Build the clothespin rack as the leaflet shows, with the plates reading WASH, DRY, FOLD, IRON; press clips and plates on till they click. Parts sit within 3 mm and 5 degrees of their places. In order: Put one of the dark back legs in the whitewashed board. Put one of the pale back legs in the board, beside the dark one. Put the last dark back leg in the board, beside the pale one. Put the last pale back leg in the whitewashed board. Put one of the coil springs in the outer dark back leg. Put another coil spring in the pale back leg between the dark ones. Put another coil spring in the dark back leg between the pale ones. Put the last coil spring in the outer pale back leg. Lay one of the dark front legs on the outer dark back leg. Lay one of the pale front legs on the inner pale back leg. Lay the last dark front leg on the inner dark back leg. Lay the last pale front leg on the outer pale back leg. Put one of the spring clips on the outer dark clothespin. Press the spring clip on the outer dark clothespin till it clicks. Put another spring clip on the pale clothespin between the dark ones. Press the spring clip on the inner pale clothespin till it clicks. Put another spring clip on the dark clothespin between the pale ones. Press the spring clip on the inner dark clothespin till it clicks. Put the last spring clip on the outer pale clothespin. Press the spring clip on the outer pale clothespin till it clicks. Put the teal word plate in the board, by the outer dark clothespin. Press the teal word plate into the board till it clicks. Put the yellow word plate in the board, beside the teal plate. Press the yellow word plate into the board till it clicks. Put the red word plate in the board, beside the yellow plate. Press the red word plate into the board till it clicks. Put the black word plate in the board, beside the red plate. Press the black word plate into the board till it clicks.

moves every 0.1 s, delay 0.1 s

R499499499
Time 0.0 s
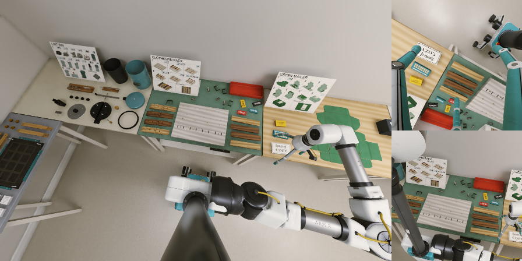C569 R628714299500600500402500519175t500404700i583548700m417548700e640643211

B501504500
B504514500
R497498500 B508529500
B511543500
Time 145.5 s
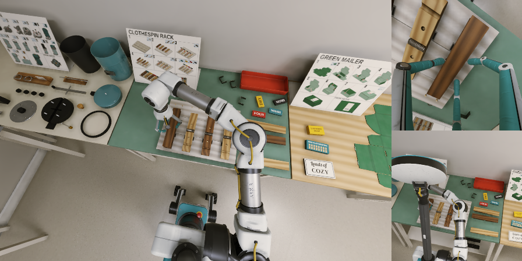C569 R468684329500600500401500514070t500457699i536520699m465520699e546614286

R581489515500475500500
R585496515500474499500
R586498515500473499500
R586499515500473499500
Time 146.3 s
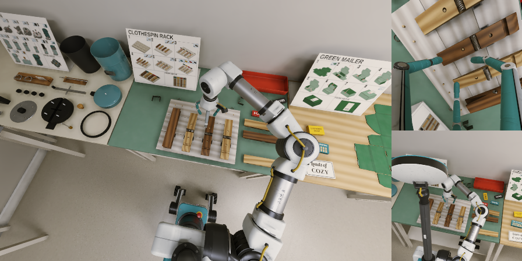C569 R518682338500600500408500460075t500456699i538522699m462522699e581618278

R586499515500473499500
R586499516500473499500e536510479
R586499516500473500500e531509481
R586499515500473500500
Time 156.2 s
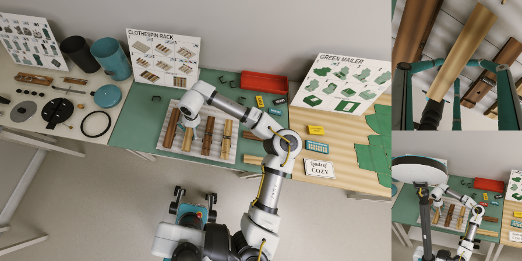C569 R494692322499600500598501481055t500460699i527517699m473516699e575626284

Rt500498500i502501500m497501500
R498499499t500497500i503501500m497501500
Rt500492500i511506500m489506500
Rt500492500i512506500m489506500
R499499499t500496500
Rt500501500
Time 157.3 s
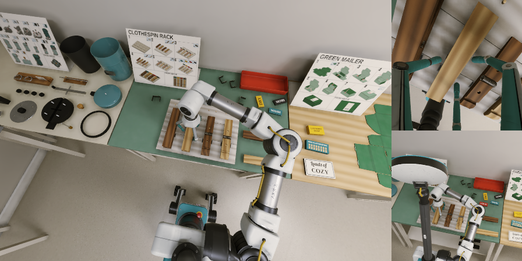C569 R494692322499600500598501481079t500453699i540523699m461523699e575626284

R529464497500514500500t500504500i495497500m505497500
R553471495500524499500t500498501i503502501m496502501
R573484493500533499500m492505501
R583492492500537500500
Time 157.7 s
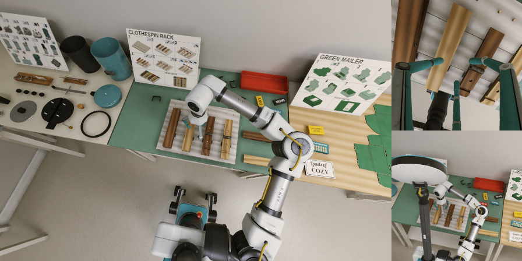C569 R505683321499600500594501465071t500457700i536521700m464520700e581622280

R586497491499540500500e564502458
R587499491499540499500
R587499491499540499500
R587499492499540499500
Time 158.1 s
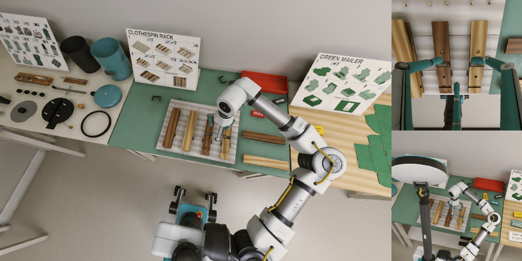C569 R532682319499600500570501428075t500456700i538522700m462522699e601623267

R587499492499540499500
R587499492500540499500
R587499491500540499500e536508453
R587499492500540499500e532509454
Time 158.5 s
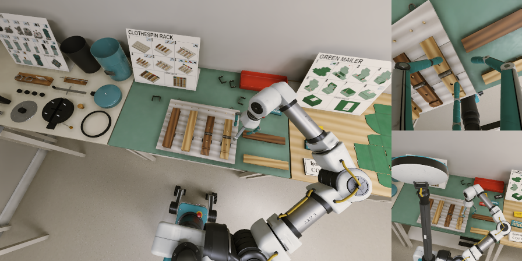C569 R560682316499600500531501405075t500456700i538522700m462522699e616626251

R584502492500539499500e527509457
R577506493500536499500
R558517494500527499500
R536525495500517499500
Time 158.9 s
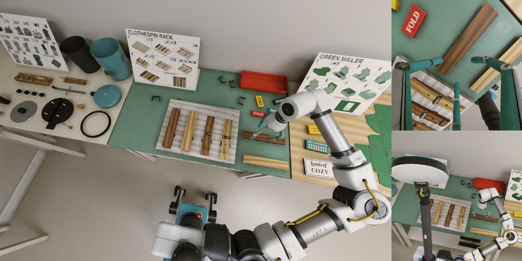C569 R587683314499600501489501401075t500456700i538522700m462522699e626628236

R516523498
R505513499
hold
hold
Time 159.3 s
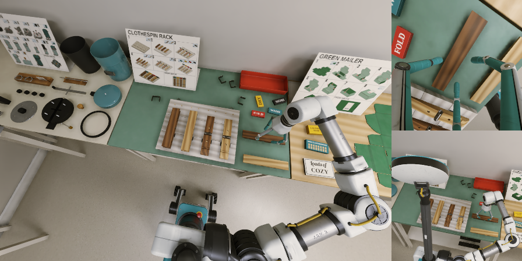C569 R593690313500600500479500402075t500456700i538522700m462522699e628632232

R498499499
hold
R498506500
R499518501
R500528501499500500500
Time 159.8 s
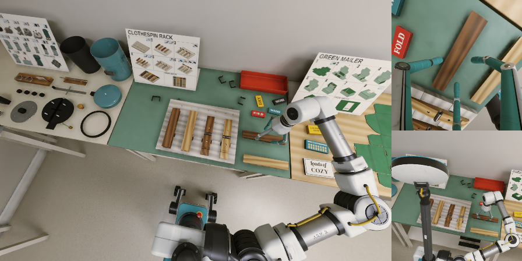C569 R593690313500600501479501402075t500456700i538522700m462522699e628632232

R500531500
R499524500
hold
hold
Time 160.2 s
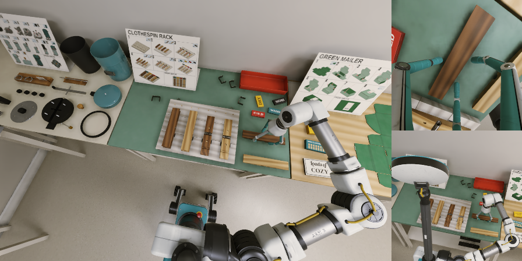C569 R594700313500600499479499402075t500456700i538522700m462522699e629636232

R499500499
hold
hold
Rt500505500i496497500m504497500
hold
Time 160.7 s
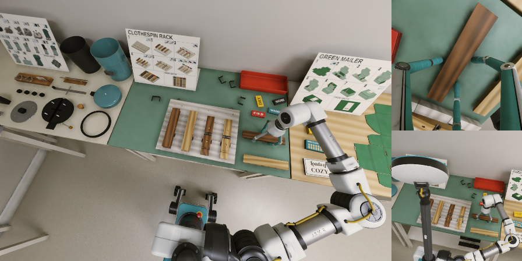C569 R594701313500600500479500402075t500456700i538522700m462522699e629636232

Rt500505500i496497500m504498500
Rt500506500i495497500m504498500
Rt500506500i495497500m504498500
Rt500501500i495497500m504498500
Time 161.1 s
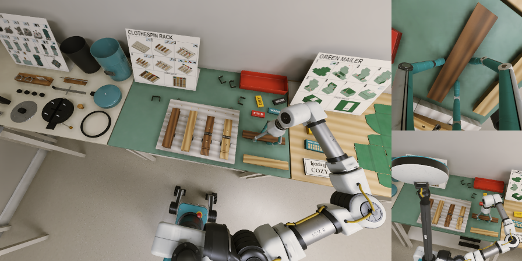C569 R594701313500600500479500402062t500463700i532519700m467519699e629636232

Ri500500499m504497500
Rt500500499m504497500
Rm504497500
Rm504497500
Rt500503499i497498500m502498499
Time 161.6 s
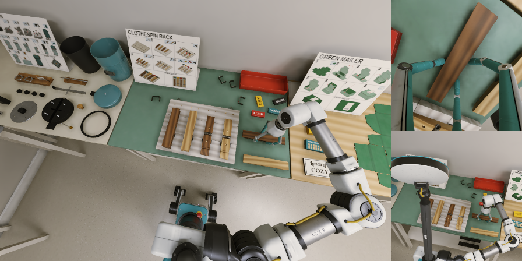C569 R594701313500600500479500402060t500462700i531519699m471518700e629636232

Rt500508499i492495499m507495498
Rt500510498i490494498m508494497
Ri493494498m508493498
Rt500510498i497494499m505492498
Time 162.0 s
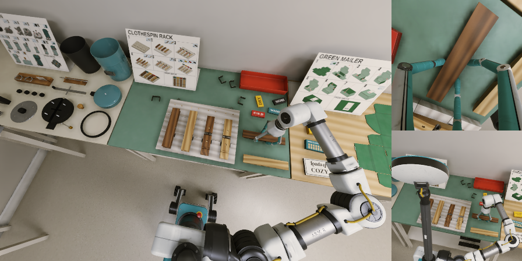C569 R594701313500600500479500402052t500464699i525517698m475517699e629636232

Rt500508499i499494500m504491499
Rm503491499
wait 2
R499482499
R495467499500498500500i500494500m502491499e497488502
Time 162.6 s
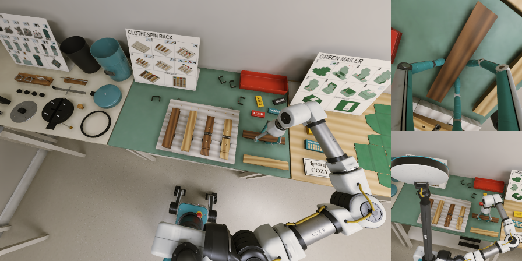C569 R594701313500600500479500402052t500463699i525516699m476516699e629636232

R479455500501488500500e493483509
R460456501501477500500e488481518
R441468502500465500500e484485527
R429482502500458500500i501494499e480486533
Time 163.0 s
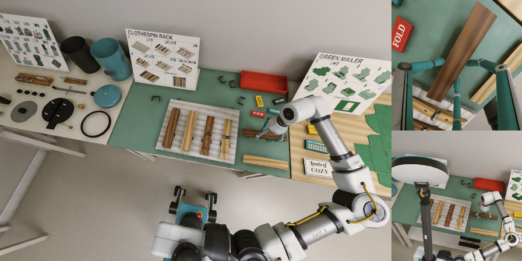C569 R587689314500600500493500400052t500462699i525516699m475515699e626630237

R423492502500454500500e477492538
R421497502500453500500e474494540
R420498501500453500500e471494541
R420498501500453500500
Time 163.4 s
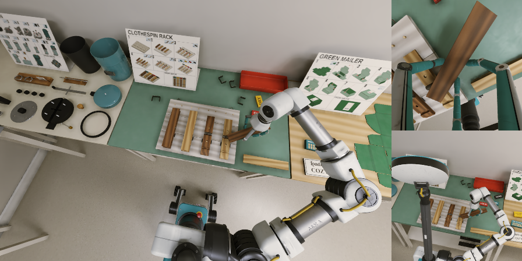C569 R566686315500600500537500407052t500462699i526515699m475515699e620627246

R420499501500453500500
R421499501500454501500
R425499502500456501500
R432500501500460501500
